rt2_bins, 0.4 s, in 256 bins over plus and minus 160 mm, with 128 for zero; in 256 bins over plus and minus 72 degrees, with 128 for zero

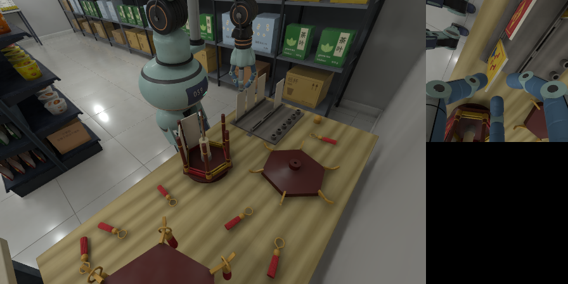R 297 44 176, 0 0 -100, 99 -12 0, 28, tips 0 -22 147, 19 11 146, -19 11 147. Base. Camera 649 -595 562, -47 55 -69, 81 58 -8

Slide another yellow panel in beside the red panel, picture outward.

0 127 129 103 128 128 128 205 128 128 128 128 128 128 128 128 128 128 128 128
